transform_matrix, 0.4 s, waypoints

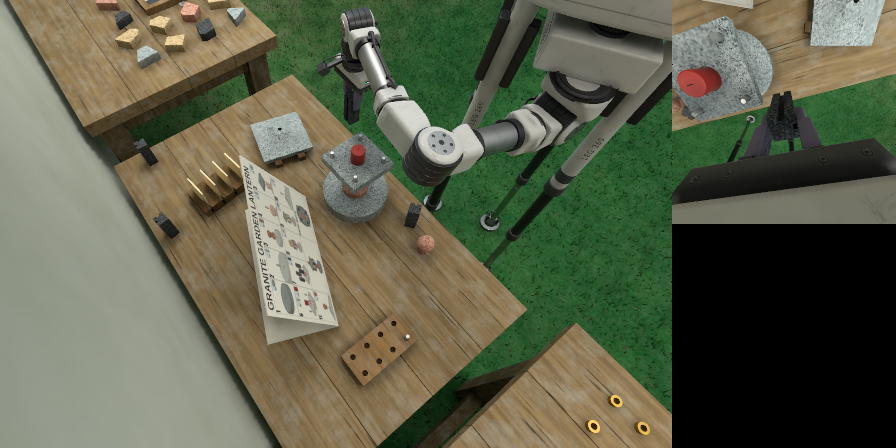R 263 -483 268, 0 -1 -100, -52 -85 1, 32. Base. Camera 1000 -212 1042, -42 -18 -89, -40 92 0
matrix: 0.852 -0.523 0.004 0.263 -0.523 -0.852 -0.011 -0.483 0.010 0.008 -1.000 0.268; gripper: 0.032
base: 0.000 0.000 0.000

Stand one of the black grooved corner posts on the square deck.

matrix: 0.870 -0.492 0.001 0.340 -0.492 -0.870 -0.009 -0.378 0.005 0.007 -1.000 0.332; gripper: 0.000
